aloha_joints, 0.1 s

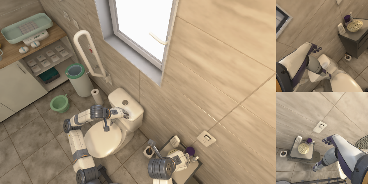R joints 132 0 -80 64 -90 101 -115, 512 87 1328, 0 0 -100, 100 0 0, 96, tips 15 -12 123, 21 106 124, 4 106 125, -13 107 122, -28 104 102. L joints -45 83 95 119 96 -102 22, 353 451 1178, 0 0 -100, -100 0 0, 96, tips 15 12 123, 21 -106 124, 4 -106 125, -13 -107 122, -28 -104 102. Torso joints 655. Base. Camera 311 43 2168, 21 48 -85, 91 -41 -1
[-0.784, 1.446, 1.658, 2.075, 1.667, -1.780, 0.388, 1.00, 0.015, 0.012, 0.123, 0.021, -0.106, 0.124, 0.004, -0.106, 0.125, -0.013, -0.107, 0.122, -0.028, -0.104, 0.102, 2.296, -0.001, -1.401, 1.118, -1.572, 1.757, -2.015, 1.00, 0.015, -0.012, 0.123, 0.021, 0.106, 0.124, 0.004, 0.106, 0.125, -0.013, 0.107, 0.122, -0.028, 0.104, 0.102, 0.655, 0.000, 0.000, 0.000]

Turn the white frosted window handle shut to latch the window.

[-0.783, 1.448, 1.660, 2.078, 1.668, -1.780, 0.393, 1.00, 0.015, 0.012, 0.123, 0.021, -0.106, 0.124, 0.004, -0.106, 0.125, -0.013, -0.107, 0.122, -0.028, -0.104, 0.102, 2.296, 0.003, -1.401, 1.122, -1.572, 1.758, -2.016, 1.00, 0.015, -0.012, 0.123, 0.021, 0.106, 0.124, 0.004, 0.106, 0.125, -0.013, 0.107, 0.122, -0.028, 0.104, 0.102, 0.655, -0.017, 0.053, -0.073]
